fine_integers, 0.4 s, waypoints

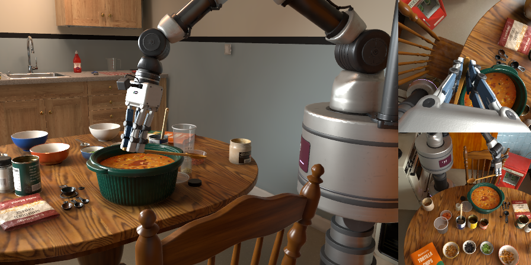R 612 221 224, 16 23 -96, 82 -58 0, 15. Camera 292 1090 483, 16 -96 -24, -98 -17 2
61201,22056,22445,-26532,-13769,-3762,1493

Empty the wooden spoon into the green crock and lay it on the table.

59061,22681,10445,-27472,-14400,-1121,0
